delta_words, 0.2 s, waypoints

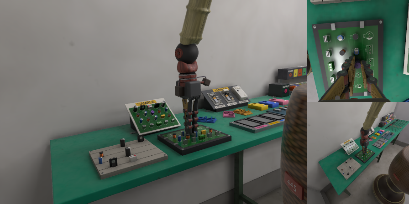R 119 267 774, 0 100 0, -42 0 91, 14. Base. Camera 1111, -1 20 98, 100 7 0

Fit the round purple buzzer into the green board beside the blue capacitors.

R down 4 close 4 B500500500
